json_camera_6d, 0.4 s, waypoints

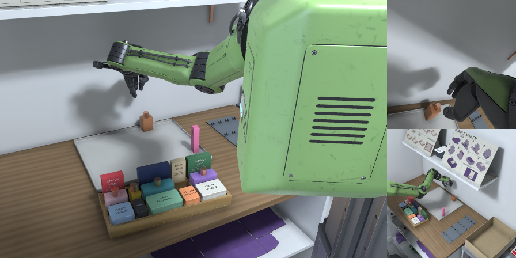R -197 -134 1222, 3 74 67, 19 -66 73, 28, tips 15 25 124, 24 69 125, 6 68 126, -10 40 66. Base. Camera 662, 2 -88 -48
{"arm": {"position": [-0.197, -0.134, 1.222], "rotation": [-0.982, -0.102, 0.162, 0.188, -0.661, 0.727], "gripper": 0.028, "thumb": [0.015, 0.025, 0.124], "index": [0.024, 0.069, 0.125], "middle": [0.006, 0.068, 0.126], "ring": [-0.010, 0.040, 0.066]}, "base": [0.000, 0.000, 0.000]}

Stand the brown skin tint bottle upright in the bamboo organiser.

{"arm": {"position": [-0.185, -0.165, 1.247], "rotation": [-0.826, -0.401, 0.396, 0.554, -0.449, 0.701], "gripper": 0.028, "thumb": [0.015, 0.025, 0.124], "index": [0.024, 0.068, 0.125], "middle": [0.006, 0.068, 0.126], "ring": [-0.010, 0.040, 0.066]}, "base": [0.000, 0.000, 0.000]}
